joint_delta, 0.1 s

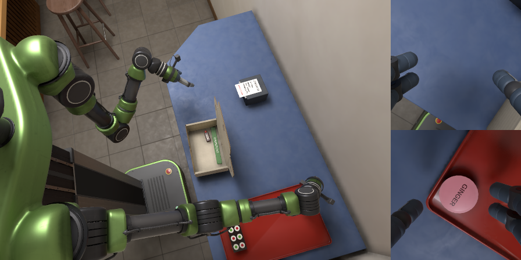R joints 7 45 46 29 -56 122, 803 -275 61, 16 -10 -98, -78 -63 -6, 67, tips 0 -43 146, 12 42 147, -12 41 147. L joints 36 -8 140 51 -100 99, 439 347 189, 48 14 -87, 49 -86 13, 76, tips 0 47 145, 12 -46 147, -12 -46 147. Torso joints 664. Base. Camera 411 -268 1137, 1 35 -93, 96 -26 -9

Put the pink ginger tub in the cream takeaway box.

R516525435582469353495t500504500i500496500m500496500 L500500500500500500501t500500500i500500500m500500500 B500500500
